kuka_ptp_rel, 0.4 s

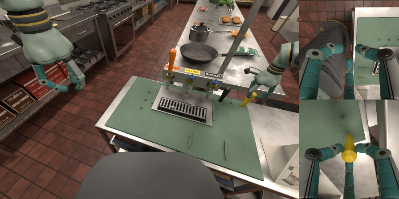R joints 99 51 -120 45 -97 93 -149, 560 -556 913, 0 0 -100, 38 -93 0, 28, tips 0 -22 147, 19 11 147, -19 12 147. L joints 120 49 -87 117 -107 130 35, 375 229 1147, 0 0 -100, 98 17 0, 28, tips 0 22 147, 19 -11 146, -19 -11 146. Torso joints 349. Base. Head 0 48. Camera 105 -1 1382, 67 0 -74, 0 -100 0

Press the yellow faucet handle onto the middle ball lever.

R: PTP_REL {A1 3.18, A2 0.41, A3 -1.05, A4 1.86, A5 -1.52, A6 2.13, A7 1.45}
R: GRIP(10.7)
R: SET_thumb({thumb_x 0.0, thumb_y 16.8, thumb_z -9.0})
R: SET_index({index_x -19.2, index_y -10.8, index_z -13.9})
R: SET_middle({middle_x 18.2, middle_y -9.9, middle_z -13.9})
L: PTP_REL {A1 0.02, A2 0.08, A3 0.04, A4 0.09, A5 0.03, A6 0.01, A7 0.02}
L: GRIP(27.3)
